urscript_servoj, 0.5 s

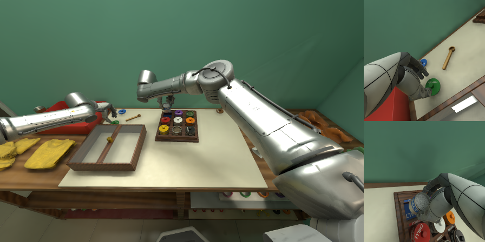R joints 98 16 -101 62 77 -86 121, 788 -13 121, 0 0 -100, 60 -80 0, 46, tips 14 20 134, 26 84 135, 7 82 135, -11 47 60. L joints 70 64 -84 88 61 -35 44, 786 335 61, 6 -2 -100, -97 23 -7, 33, tips 15 -26 134, 26 -75 135, 7 -75 135, -11 -43 71. Torso joints 659. Base. Camera 140 -11 565, 73 -12 -67, -16 -99 0
servoj([1.7095, 0.2721, -1.7612, 1.0818, 1.3432, -1.5067, 2.1107]) # right
rq_move(141) # right
set_thumb([0.014, 0.020, 0.134]) # right
set_index([0.026, 0.084, 0.135]) # right
set_middle([0.007, 0.082, 0.135]) # right
set_ring([-0.011, 0.047, 0.060]) # right
servoj([1.2269, 1.1135, -1.4746, 1.5385, 1.0703, -0.6079, 0.7629]) # left
rq_move(174) # left
set_thumb([0.015, -0.026, 0.134]) # left
set_index([0.026, -0.075, 0.135]) # left
set_middle([0.007, -0.075, 0.135]) # left
set_ring([-0.011, -0.043, 0.071]) # left
set_torso([0.659])
set_base([0.000, 0.000, 0.0000])

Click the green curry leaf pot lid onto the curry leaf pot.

servoj([1.7107, 0.2785, -1.7605, 1.0926, 1.3420, -1.5080, 2.1144]) # right
rq_move(178) # right
set_thumb([0.013, 0.037, 0.131]) # right
set_index([0.024, 0.073, 0.134]) # right
set_middle([0.007, 0.075, 0.133]) # right
set_ring([-0.011, 0.046, 0.061]) # right
servoj([1.2258, 1.1115, -1.4737, 1.5397, 1.0658, -0.6094, 0.7674]) # left
rq_move(173) # left
set_thumb([0.014, -0.026, 0.134]) # left
set_ring([-0.011, -0.044, 0.071]) # left
